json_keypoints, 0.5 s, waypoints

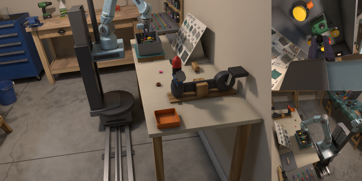R 387 -257 994, 1 0 -100, -96 27 -1, 14. Base. Camera 219 -1947 1539, 1 85 -52, 99 -8 -11
{"arm": {"points": [386.2, -257.2, 1114.2, 404.0, -261.7, 994.3, 370.8, -252.5, 994.0]}, "base": [0.0, 0.0, 0.000]}

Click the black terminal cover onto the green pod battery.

{"arm": {"points": [377.3, -257.4, 1080.7, 387.7, -258.8, 960.8, 368.0, -255.5, 960.7]}, "base": [-0.1, -0.2, 0.000]}
